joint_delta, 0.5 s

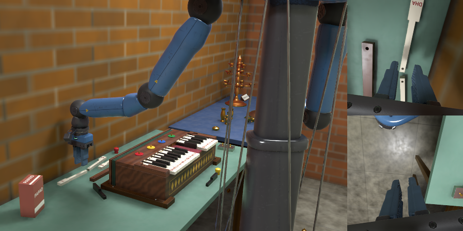R joints -10 -3 114 0 -112 24, 404 -158 186, 0 0 -100, 24 97 0, 15. L joints 66 24 55 0 -80 -99, 277 664 59, 0 0 -100, 54 84 0, 26. Torso joints 785. Base. Camera -1197 371 677, 96 -5 -27, -4 -100 4

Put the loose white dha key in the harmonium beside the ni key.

L501519420500560498501 B500500500
